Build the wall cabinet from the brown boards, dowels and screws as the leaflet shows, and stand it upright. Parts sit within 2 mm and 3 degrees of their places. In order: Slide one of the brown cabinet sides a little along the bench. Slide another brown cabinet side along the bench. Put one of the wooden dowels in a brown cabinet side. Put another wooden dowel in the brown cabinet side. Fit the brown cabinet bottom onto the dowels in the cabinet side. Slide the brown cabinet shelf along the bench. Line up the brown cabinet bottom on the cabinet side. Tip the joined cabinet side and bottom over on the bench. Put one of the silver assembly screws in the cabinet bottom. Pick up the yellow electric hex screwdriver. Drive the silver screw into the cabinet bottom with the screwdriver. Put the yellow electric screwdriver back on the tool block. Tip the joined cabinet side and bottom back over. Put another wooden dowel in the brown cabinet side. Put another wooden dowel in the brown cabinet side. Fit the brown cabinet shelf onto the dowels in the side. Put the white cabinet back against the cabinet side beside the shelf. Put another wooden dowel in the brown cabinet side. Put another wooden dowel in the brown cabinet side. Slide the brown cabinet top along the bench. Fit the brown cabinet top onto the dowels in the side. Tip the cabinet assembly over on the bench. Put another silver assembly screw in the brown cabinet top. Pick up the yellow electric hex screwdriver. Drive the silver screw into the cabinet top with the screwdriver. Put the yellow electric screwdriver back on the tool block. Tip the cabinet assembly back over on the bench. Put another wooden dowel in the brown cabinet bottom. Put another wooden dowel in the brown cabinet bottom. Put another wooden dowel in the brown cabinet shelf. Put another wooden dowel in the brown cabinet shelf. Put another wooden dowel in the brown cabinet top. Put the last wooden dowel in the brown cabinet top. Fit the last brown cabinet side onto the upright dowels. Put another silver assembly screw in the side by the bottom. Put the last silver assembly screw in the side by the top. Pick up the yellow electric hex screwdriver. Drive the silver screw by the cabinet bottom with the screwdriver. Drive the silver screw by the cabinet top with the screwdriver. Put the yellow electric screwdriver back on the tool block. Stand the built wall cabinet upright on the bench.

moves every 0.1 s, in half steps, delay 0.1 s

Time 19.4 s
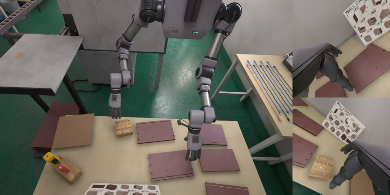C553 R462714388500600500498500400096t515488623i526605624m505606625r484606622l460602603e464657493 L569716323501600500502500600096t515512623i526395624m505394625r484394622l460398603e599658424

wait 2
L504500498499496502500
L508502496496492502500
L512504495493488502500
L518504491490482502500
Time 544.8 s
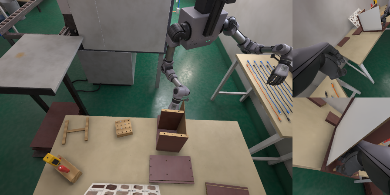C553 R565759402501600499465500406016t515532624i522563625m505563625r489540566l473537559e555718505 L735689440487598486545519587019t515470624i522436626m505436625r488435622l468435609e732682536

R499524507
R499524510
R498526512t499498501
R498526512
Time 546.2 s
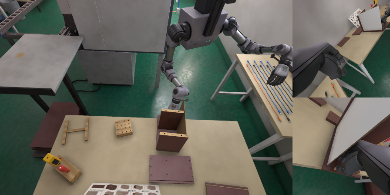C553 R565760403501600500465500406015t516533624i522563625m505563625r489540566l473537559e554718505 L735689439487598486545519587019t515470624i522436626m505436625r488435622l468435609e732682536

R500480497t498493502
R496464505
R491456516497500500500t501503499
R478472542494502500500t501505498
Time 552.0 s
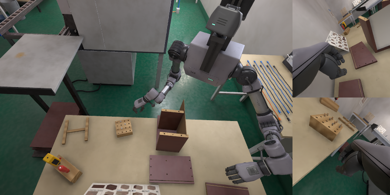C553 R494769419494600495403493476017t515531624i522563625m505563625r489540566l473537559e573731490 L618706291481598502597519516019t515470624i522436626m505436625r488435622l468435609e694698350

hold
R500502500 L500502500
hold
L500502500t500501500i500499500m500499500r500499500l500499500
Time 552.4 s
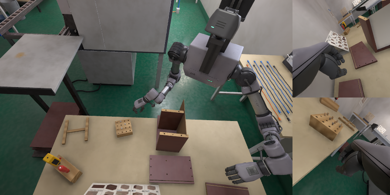C553 R494768419494600495403493476017t515531624i522563625m505563625r489540566l473537559e573731490 L618705291481598502597519516019t515470624i522436626m505436625r488435622l468435609e694698350

L504512493501492498500t500505500i500495500m500495500r500495500l499495500
L507524482504482495500t500508500i501492500m500492500r499492500l498492500
L512534473506474492500t500510500i501490500m500490500r499490500l498490500
L513540469506470492500t500511500i501489500m500489500r499490500l498490500
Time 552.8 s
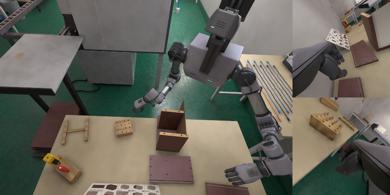C553 R494768419494600495403493476017t515531624i522563625m505563625r489540566l473537559e573731490 L619709288483599502596516524032t515476624i523430626m505430625r487429622l467429609e692701351

L514544465506466492500t500511500i501489500m500489500r499490500l498490500
L514544465506466492500t500511500i501489500m500489500r499489500l498491500
L514546465506466490500t500511500i501490500m500489500r499489500l498490499
L514546465506466490500t500511500i501490500m500489500r499489500l498491498
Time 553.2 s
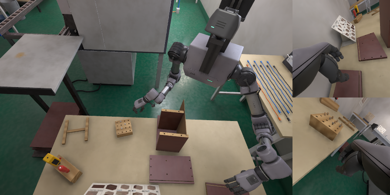C553 R494768419494600495403493476017t515531624i522563625m505563625r489540566l473537559e573731490 L623718281488599504587509548060t515490624i524415626m505415625r486415622l464415609e686706353

L514542465506466490500t500512500i501490500m500489500r499490500l498491497
L514542465508466491500t500512500i501489500m500490500r499490500l498492497
L514544465506466492500t500511499i501489499m500490500r499490500l498492497
L515546463505466491500t500509499i501491499m500491500r499491500l498493497
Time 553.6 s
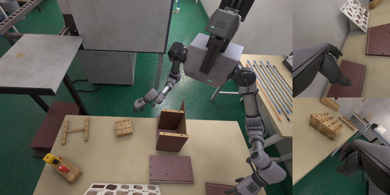C553 R494768419494600495403493476017t515531624i522563625m505563625r489540566l473537559e573731490 L626728273493599508573500569089t515506625i525401626m505402625r485402622l461403606e678711354

L514544465506468490500r499494500
L514544465506466490500m500497500
L514544465506466490500
L515544463506466490500
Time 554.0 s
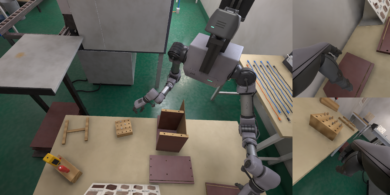C553 R494768419494600495403493476017t515531624i522563625m505563625r489540566l473537559e573731490 L629737266498599512553491584096t515512623i526396625m505394626r484394622l460398603e668713353

L515544463505468491500
L514544462505466491500
L515544463505466491500
L514544465508466491500
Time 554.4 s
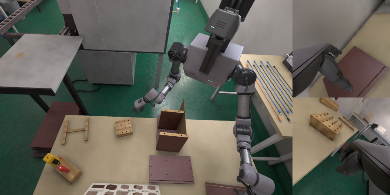C553 R494768419494600495403493476017t515531624i522563625m505563625r489540566l473537559e573731490 L632747258501599517530484594096t515512623i526396625m505394626r484394622l460398603e658712349

L513536469505472491500
L509526476502480494500
L506514487501490496500
hold
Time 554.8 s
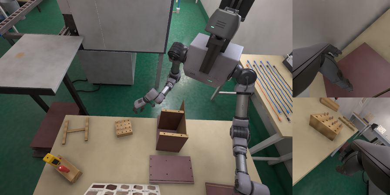C553 R494768419494600495403493476017t515531624i522563625m505563625r489540566l473537559e573731490 L635754253502598521512479597096t515512623i526396625m505394626r484394622l460398603e652708346

hold
hold
hold
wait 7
L500512500
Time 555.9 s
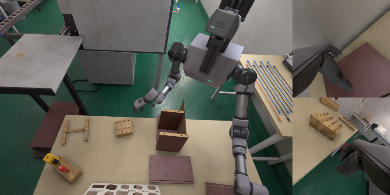C553 R494768419494600495403493476017t515531624i522563625m505563625r489540566l473537559e573731490 L635754253503598521511479597096t515512623i526396625m505394626r484394622l460398603e652708346

L500526500500498500500
L497536500
L497536500
L500530500
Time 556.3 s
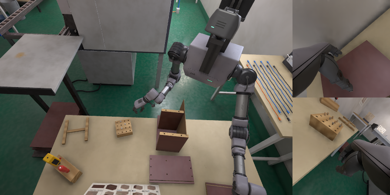C553 R494768419494600495403493476017t515531624i522563625m505563625r489540566l473537559e573731490 L635760253502598521510479597096t515512623i526396625m505394626r484394622l460398603e650709346

L502522501
L500518503
L499516507
L500510518
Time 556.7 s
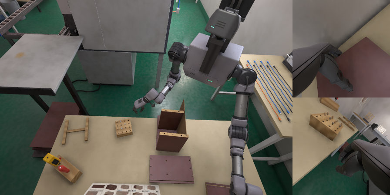C553 R494768419494600495403493476017t515531624i522563625m505563625r489540566l473537559e573731490 L635765253502598521510479597096t515512623i526396625m505394626r484394622l460398603e650709347

L504504532
L508502553502498501500
L509502573502496501500
L510502581502494501500
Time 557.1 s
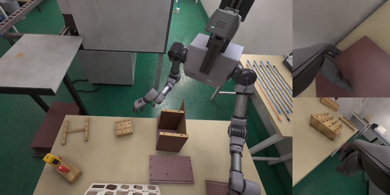C553 R494768419494600495403493476017t515531624i522563625m505563625r489540566l473537559e573731490 L636765261502598520509480597096t515512623i526394624m505393625r484393622l460398603e657717356

L508502580m500501500
L507502579501496498500i500501501r500501500
L505502578501496498500
L504502566502496501500r500502500
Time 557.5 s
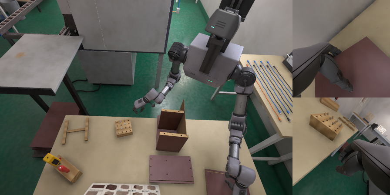C553 R494768419494600495403493476017t515531624i522563625m505563625r489540566l473537559e573731490 L637765278502598520506480598096t515512623i526394624m505393625r484392622l460398603e666725370

L504502548m500502500
L502502525503498500500i500502501
L501500508m500502500r500502501
Lr500503501
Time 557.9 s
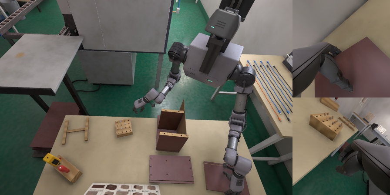C553 R494768419494600495403493476017t515531624i522563625m505563625r489540566l473537559e573731490 L638765286501598520504480598096t515512623i526394624m505393625r484393621l460398603e669727375

hold
hold
Lm500500501
Li500499500m500499500
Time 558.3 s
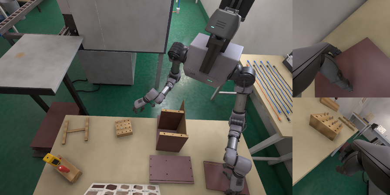C553 R494768419494600495403493476017t515531624i522563625m505563625r489540566l473537559e573731490 L638765286501598521504479598096t515512623i526396625m505394625r484394622l460398603e669727375

hold
B499499500
Lr500500499 B497498500
Lr500499500 B495498500
B494497500
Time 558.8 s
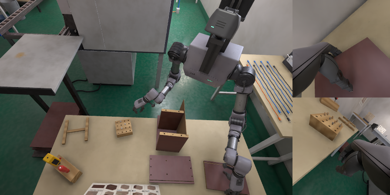C553 R493768420494600495403493476017t515531624i522563625m505563625r489540566l473537559e573731491 L638765287501598521504479598096t515512623i526396625m505393625r484394621l460398603e669727376

B493496500
Li500499500 B493496500
B492495500
B491495500
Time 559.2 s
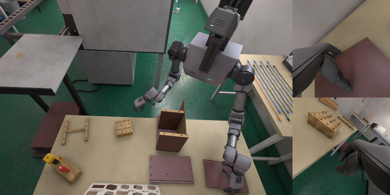C553 R494768424494600495403493476017t515531624i522563625m505563625r489540566l473537559e573731494 L638765290501598521504479598096t515512623i526394624m505393625r484392621l460398603e669727380

Lr500503501 B491495500
Li500501500m500502500 B491495500
Lm500502501 B492495500
Lm500502501r500503501 B492495500
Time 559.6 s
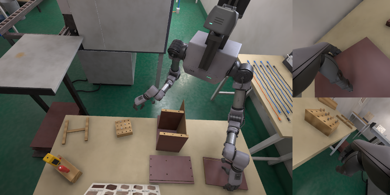C553 R494768428494600495403493476017t515531624i522563625m505563625r489540566l473537559e573731499 L638765295501598521504479598096t515512623i526394624m505393625r484392622l460398603e669727384

Li500501501m500502501r500504501 B492496500
Lm500503501 B493496500
B495497500
B496498500
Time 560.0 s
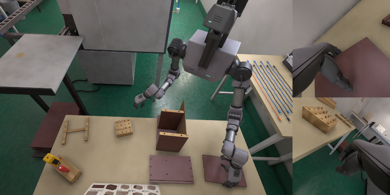C553 R494768432494600495403493476017t515531624i522563625m505563625r489540566l473537559e573731502 L639765298501598521504479598096t515512623i526394624m505393626r484393622l460398603e670727387

Lm500502500 B497499500
L500502503r500503500
B499499500
B499499500
